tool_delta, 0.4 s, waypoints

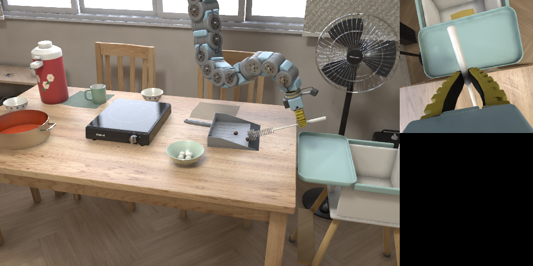R 429 717 1452, 38 92 -6, -16 0 -99, 10. Base. Camera 819, 0 46 89, 100 0 0

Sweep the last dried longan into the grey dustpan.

R460501485500500500494 B500500500
